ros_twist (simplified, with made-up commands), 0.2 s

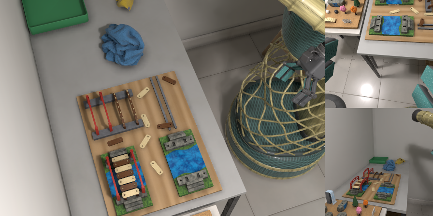R 281 379 1121, 58 36 -72, 19 -93 -32, 112. Camera 711 1081 2299, -3 -48 -88, -100 3 2

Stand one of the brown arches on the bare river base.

twist: {linear: {x: 0.088, y: -0.021, z: -0.026}, angular: {x: -0.06, y: 0.01, z: 0.30}}
gripper: {position: 0.112}
